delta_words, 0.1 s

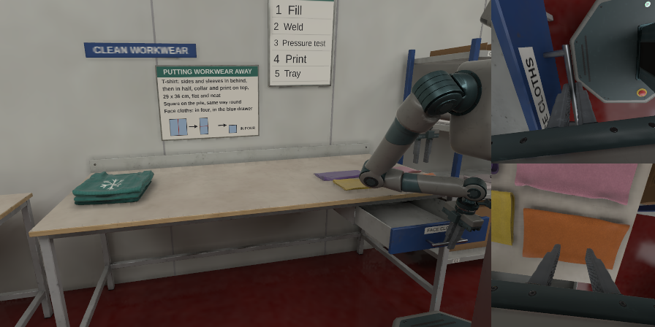R 886 374 1484, 0 100 0, 98 0 21, 50. L 797 616 1076, -5 97 23, 20 24 -95, 12. Base. Camera 1285, 0 24 97, 100 2 0

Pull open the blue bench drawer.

R right 0 L right 2 down 2 near 10 tipnear 2 close 4 B500500500
